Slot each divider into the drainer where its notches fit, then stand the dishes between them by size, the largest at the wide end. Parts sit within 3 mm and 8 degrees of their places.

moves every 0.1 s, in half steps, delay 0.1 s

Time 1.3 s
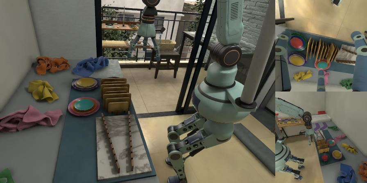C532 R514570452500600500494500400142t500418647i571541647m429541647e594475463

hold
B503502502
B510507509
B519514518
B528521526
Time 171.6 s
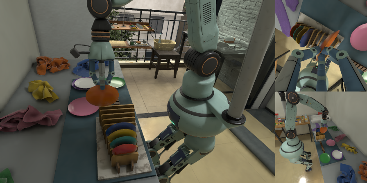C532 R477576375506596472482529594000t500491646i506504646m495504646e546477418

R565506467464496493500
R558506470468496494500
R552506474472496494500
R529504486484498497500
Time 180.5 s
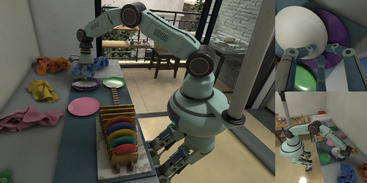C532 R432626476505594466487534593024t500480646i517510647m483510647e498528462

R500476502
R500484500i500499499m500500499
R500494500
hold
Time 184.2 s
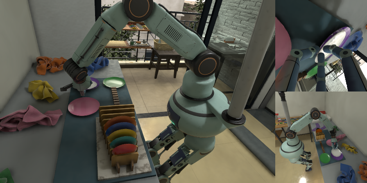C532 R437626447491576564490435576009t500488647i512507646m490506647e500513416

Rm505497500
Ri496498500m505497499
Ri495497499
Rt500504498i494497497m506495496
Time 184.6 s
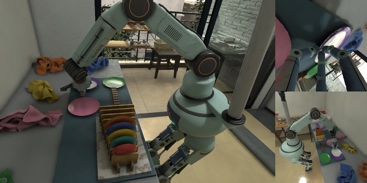C532 R437625447491576564490435576004t500486647i508505647m494505648e501513416

Rt500511495i487492491m514491491
Rt500517491i480488485m521487484
Rt500517491i479488484m522487483
R500496500
R500480500
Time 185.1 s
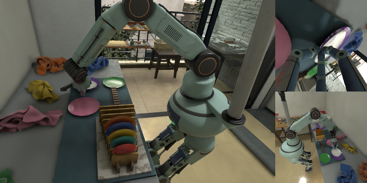C532 R437626447491576564490435576000t500489646i506503646m496503646e500513416

R500458500498500498500
R500430500494500498500
R500408502488500497500
R500396502484500497500
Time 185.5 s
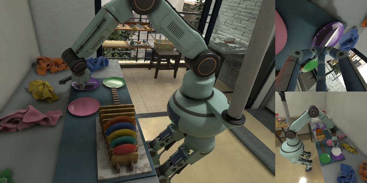C532 R437614446492579561489438578000t500490645i506504646m496503647e504507417

R500390502482500497500
R500386502482500497500
R500388502482498497500
R500386502482498497500
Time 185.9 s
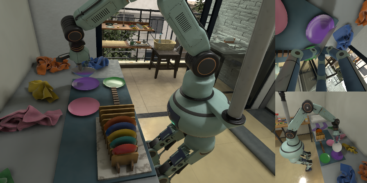C532 R437590447494586550487450585000t500490645i506504646m496504647e516495421

R500388502482500497500
R500390502482500497500
R500390502482500497500
R500390502482500495500
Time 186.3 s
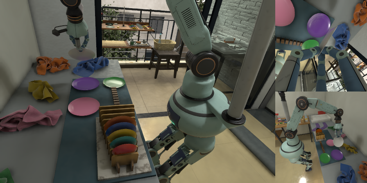C532 R437568446495592539485461591000t500490645i506504646m496504647e524487424

R504390496480500495500
R516400479478500496500
R531412460476498496500
R547440437476498496500
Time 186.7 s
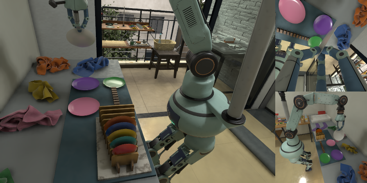C532 R440543443498598522483478596000t500490645i506504646m496504647e528485427

R558470422478500494500
R564488415480500495500
R565498413480500497500
R565502413480500497500
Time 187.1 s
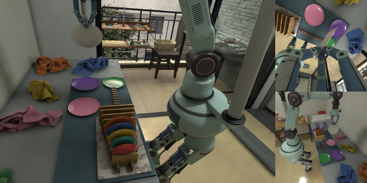C532 R452536426500600506482494598000t500490645i506504646m496504647e538480425

R565502411480498495500
R565502413480498495500
R565502413480500497500
R567502411480500497500
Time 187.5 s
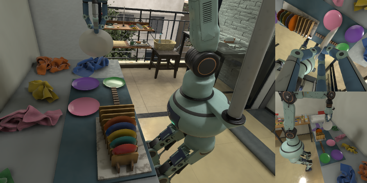C532 R467536406503600491480509598000t500490645i506504646m496504647e550475423

R567502411480500497500
R565504413480500495500
R564510415480500495500
R560530418476500496500
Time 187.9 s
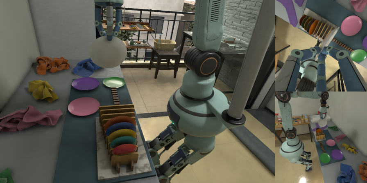C532 R481536386506597478480523595000t500490645i506504646m496504646e561472424

R553552428474498496500
R538580451474498494500
R520600475476500494500
R509612491478500496500
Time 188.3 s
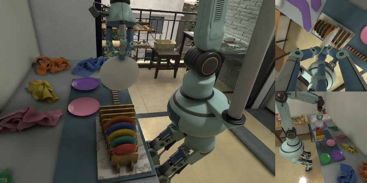C532 R491546373509592463480538590000t500490645i506504646m496504646e566471426

R502610500482500497500
R502594502484500497500
R500570502488500499500
R502538502494500500500
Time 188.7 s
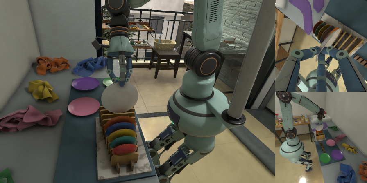C532 R492569372512586450481552584000t500490645i506504646m496504646e558473423

hold
hold
R500500500
R498502500
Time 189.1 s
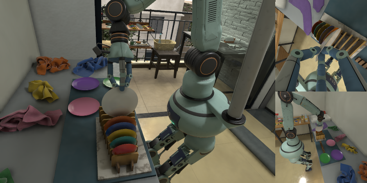C532 R492574372512584447481554582000t500490645i506504646m496504646e556473423

R500516500508502499500
R500532498514504499500
R500546498510502499500
R500552500
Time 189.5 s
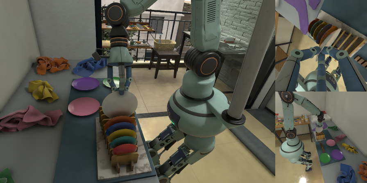C532 R492579371512587453483549586000t500490645i506504646m496504646e554474422

R500552500
R502550500502500500500
R502540494506500502500
R501530490510500503500
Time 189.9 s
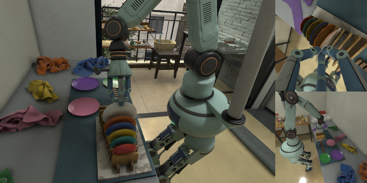C532 R492591371513588454483547587000t500490645i506504646m496504646e547476420

R503524492508500503500
R502520496504500502500
R500510498
R500502500502500500500
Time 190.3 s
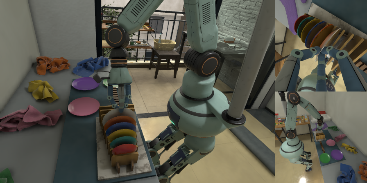C532 R493596370511590458482543589000t500490645i506504646m496503646e544477418

hold
hold
R500500498i480489485
Rt500509494i487493490m513491489
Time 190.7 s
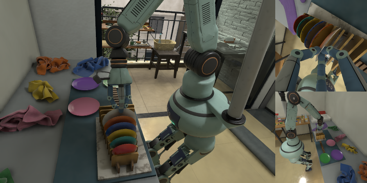C532 R493596370511591459482542589000t500490645i506504646m496503646e544477418

Rt500498499i500500497m499500497
Rt500491501i510506500m488506500
Rt500490502i511506502m488506501
Rt500492502i509505502m490505502
